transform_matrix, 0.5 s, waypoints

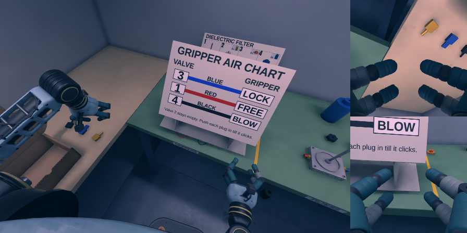R 378 -153 125, 98 -9 -15, -9 -100 1, 44, tips 19 -30 131, 19 30 131, -19 30 131, -19 -30 131. L 399 421 188, 28 15 -95, -38 92 4, 24, tips 19 20 109, 19 -20 109, -19 -20 109, -19 20 109. Base. Camera 124 22 663, 59 17 -79, 28 -96 0
right matrix: 0.149 -0.087 0.985 0.378 -0.002 -0.996 -0.088 -0.153 0.989 0.011 -0.149 0.125; gripper: 0.044; thumb: 0.019 -0.030 0.131; index: 0.019 0.030 0.131; middle: -0.019 0.030 0.131; ring: -0.019 -0.030 0.131
left matrix: -0.881 -0.382 0.281 0.399 -0.351 0.924 0.153 0.421 -0.318 0.036 -0.947 0.188; gripper: 0.024; thumb: 0.019 0.020 0.109; index: 0.019 -0.020 0.109; middle: -0.019 -0.020 0.109; ring: -0.019 0.020 0.109
base: 0.000 0.000 0.000

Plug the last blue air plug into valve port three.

done
